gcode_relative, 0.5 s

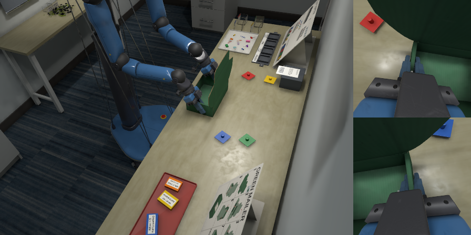R 576 -184 853, 59 -2 -80, 2 -100 3, 13. L 580 41 876, 62 3 -78, -1 -100 -4, 14. Base. Camera 998 -1136 1923, -36 58 -73, 89 45 -8

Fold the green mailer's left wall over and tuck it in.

T1 G91 G1 X6.9 Y-0.5 Z0.7 A-0.4 B0.1 C-0.7 S6.6
T2 G91 G1 X1.4 Y-2.8 Z0.7 A1.0 B1.2 C0.5 S6.6
